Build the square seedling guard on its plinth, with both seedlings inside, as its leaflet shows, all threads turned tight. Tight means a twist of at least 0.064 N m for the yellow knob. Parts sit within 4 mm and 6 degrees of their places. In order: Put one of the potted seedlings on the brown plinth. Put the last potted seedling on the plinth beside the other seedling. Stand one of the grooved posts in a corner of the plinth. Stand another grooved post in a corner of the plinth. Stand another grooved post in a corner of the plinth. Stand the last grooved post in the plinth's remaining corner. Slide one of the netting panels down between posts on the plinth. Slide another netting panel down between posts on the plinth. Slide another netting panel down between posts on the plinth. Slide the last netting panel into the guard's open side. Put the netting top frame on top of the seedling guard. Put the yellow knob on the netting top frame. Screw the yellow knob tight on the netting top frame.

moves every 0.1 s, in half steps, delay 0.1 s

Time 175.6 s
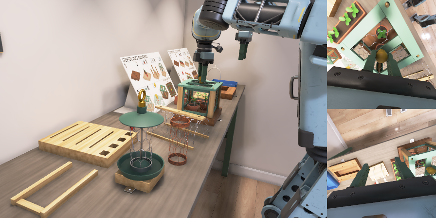C518 R598526542500600500453500412066e667473577 L546549513500600500504500400028e539481438

L500500500500606500500
L499500498500606500500e497508497
L500500500500606500500
L500500500500606500500
L500500500500606500500e497506499
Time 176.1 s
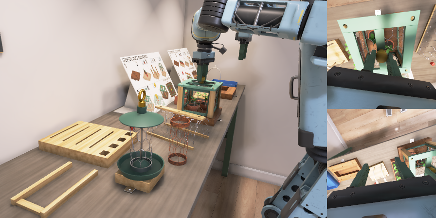C518 R598526542500600500453500412066e667473577 L546549513500600500418500443028e539484438

L500500500500606500500
L500500500500606500500
L500500500500606500500e499504498
L500500500500606500500
L500500500500606500500
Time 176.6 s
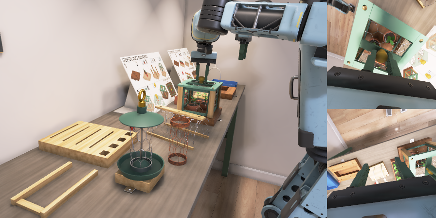C518 R598526542500600500453500412066e667473577 L546549513500600500408500539028e538485437

L500500500500606500500e499504498
L500500500500606500500
L500500500500606500500
L500502500500606500500e499504498
L500500500502606499500
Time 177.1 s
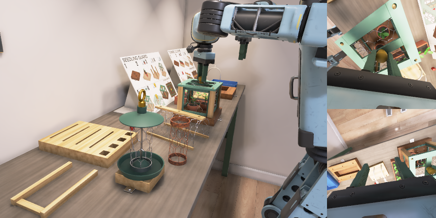C518 R598526542500600500453500412066e667473577 L546549513500600500483500599028e538487437

L500500500500606500500
L500500500501606502500e500502500
L500500500500606500500
L500500500500606500500
L502502499500606500500e499502498
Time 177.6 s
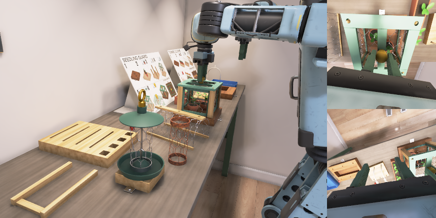C518 R598526542500600500453500412066e667473577 L546549513500600500574500567028e538489437

L500500500500606500500
L500500500500582500500
L500500500502540499500
hold
L500500500500500500500
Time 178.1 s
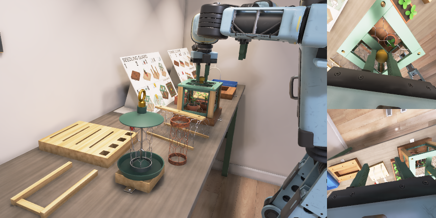C518 R598526542500600500453500412066e667473577 L546549513500600500599500516028e538489437

hold
L500500500500500500509
hold
hold
hold
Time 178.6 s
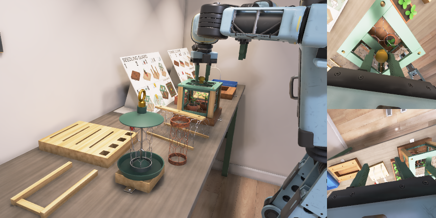C518 R598526542500600500453500412066e667473577 L546549513500600500599500516037e538489437

L500500500500476500500
L500500500500432500500e501492502
L500500500500404500500
L500500500500396500500
L500500500499394498500e503496501
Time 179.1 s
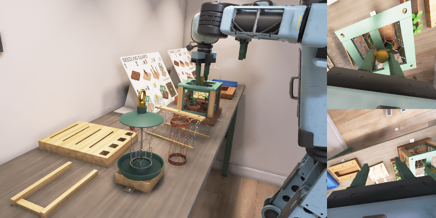C518 R598526542500600500453500412066e667473577 L546549513500600500563500578037e538488437

L500500500500394500500
L501498502500394500500
L502502499499394498500e501496502
L500500500500394500500
L500500500500394500500
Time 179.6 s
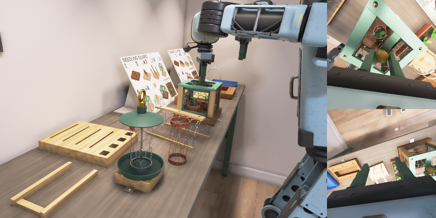C518 R598526542500600500453500412066e667473577 L546549513500600500478500598037e538487437

L500500500500394500500e501492502
L500500500500394500500
L500500500500394500500
L500500500499394498500e503492501
L500500500499394498500
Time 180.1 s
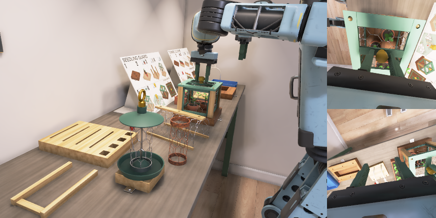C518 R598526542500600500453500412066e667473577 L546549513500600500406500534037e538485437

L500498500500394500500
L500502500500394500500e500492500
L498500501500394500500
L500500500500394500500
L500498500500394500500e503490501
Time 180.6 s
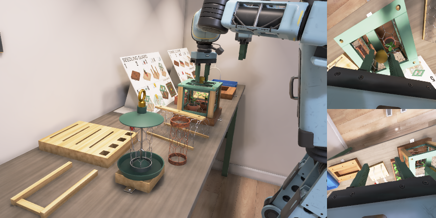C518 R598526542500600500453500412066e667473577 L546549513499600500421500439037e539484438

L500500500500394500500
L500500500500394500500e503488501
L500500500502394499500
L500498500502394499500
L499500498499394498500e504488501
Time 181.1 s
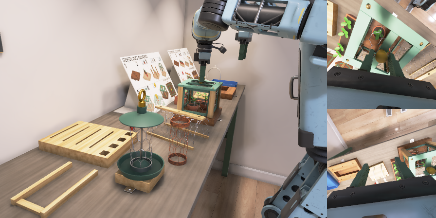C518 R598526542500600500453500412066e667473577 L546549513499600500509500400037e539481438

L500500500499394498500
L501498502500420500500
L500502500500462500500
hold
hold
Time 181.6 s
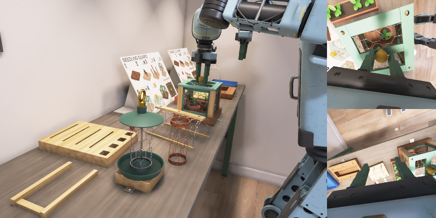C518 R598526542500600500453500412066e667473577 L546549513500600500562500421037e540479438

L500500500500500500489
hold
hold
hold
L500500500500524500500
L500500500500566500497e500502500
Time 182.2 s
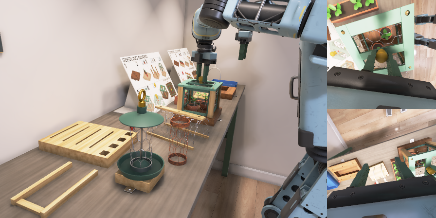C518 R598526542500600500453500412066e667473577 L546549513500600500560500420028e540480438

L500500500500596500500
L500500500500606500500
L500500500500606500500e497510499
L500500500501606502500
L500500500501606502500
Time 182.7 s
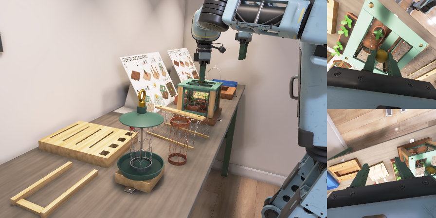C518 R598526542500600500453500412066e667473577 L546549513500600500474500403028e539482438

L500500500500606500500e497508499
L500500500500606500500
L500500500500606500500
L500500500500606500500e500504500
L500500500500606500500
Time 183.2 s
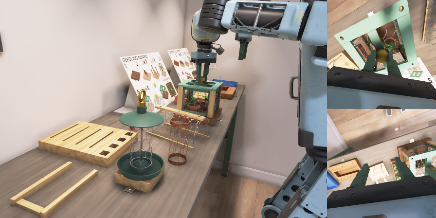C518 R598526542500600500453500412066e667473577 L546549513500600500405500470028e538484437

L500500500501606502500
L500502500500606500500e498506501
L500500500500606500500
L500500500501606502500
L500500500501606502500e500504500
